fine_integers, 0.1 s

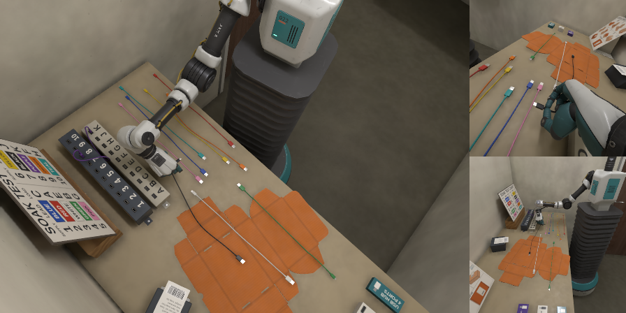R 476 -160 875, -31 8 -95, 26 97 0, 0, tips 18 38 106, 20 52 108, 7 44 67, -10 41 59, -22 40 54. Base. Camera 834 158 2041, -40 -11 -91, -49 86 11
47642,-15965,87497,-3633,-27907,-634,0,1833,3796,10628,1958,5229,10796,655,4396,6656,-1028,4145,5900,-2173,4034,5388,0,0,0

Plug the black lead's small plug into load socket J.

47687,-16674,87467,-3623,-27901,-638,0,1833,4088,10461,2010,4927,10571,654,4394,6665,-1021,4138,5964,-2129,4029,5413,7,-7,0
